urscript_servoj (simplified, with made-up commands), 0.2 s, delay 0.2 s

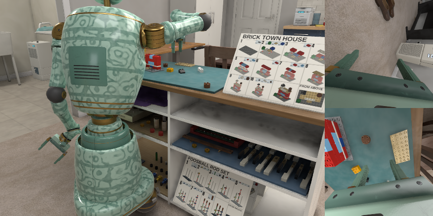R joints 122 47 -97 92 138 -115 22, 580 -272 904, -1 0 -100, 87 -49 -1, 61. L joints -15 0 3 63 114 81 17, 18 392 362, -43 63 -64, -4 70 72, 110. Torso joints 161. Base. Camera -1089 -561 1148, 91 21 -36, 22 -97 -1
right: servoj([2.1324, 0.8241, -1.6961, 1.6016, 2.4124, -2.0048, 0.3795])
right: rq_move(113)
left: servoj([-0.2551, 0.0077, 0.0562, 1.0979, 1.9978, 1.4136, 0.2999])
left: rq_move(0)
set_torso([0.161])
set_base([0.000, 0.000, 0.0000])

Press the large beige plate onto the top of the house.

right: servoj([1.9874, 0.7773, -1.6196, 1.2631, 2.2946, -1.9990, 0.0014])
set_base([0.000, 0.000, -0.0004])
